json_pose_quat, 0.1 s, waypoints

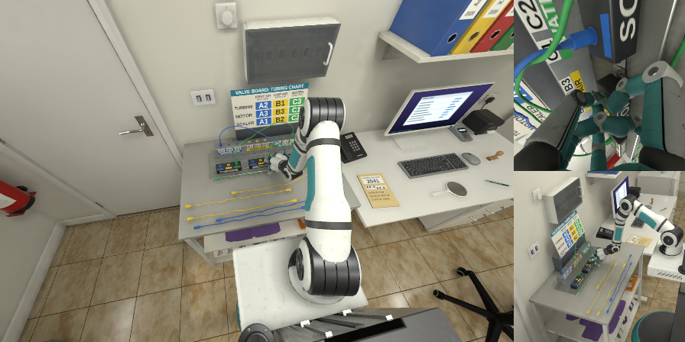R 688 -47 895, 82 19 -55, -39 88 -27, 15, tips 0 -4 145, 26 -8 108, 16 21 108, -11 11 146, 20 7 93. Base. Camera 13 171 1732, 58 -12 -81, -20 -98 0
{"arm": {"position": [0.688, -0.047, 0.895], "rotation": [0.476, -0.244, 0.845, -0.023], "gripper": 0.015, "thumb": [0.000, -0.004, 0.145], "index": [0.026, -0.008, 0.108], "middle": [0.016, 0.021, 0.108], "ring": [-0.011, 0.011, 0.146], "little": [0.020, 0.007, 0.093]}, "base": [0.000, 0.000, 0.000]}

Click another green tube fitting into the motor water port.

{"arm": {"position": [0.686, -0.043, 0.891], "rotation": [0.470, -0.175, 0.863, -0.064], "gripper": 0.012, "thumb": [0.000, 0.013, 0.131], "index": [0.026, -0.008, 0.109], "middle": [0.016, 0.022, 0.109], "ring": [0.001, -0.002, 0.137], "little": [0.020, 0.007, 0.094]}}
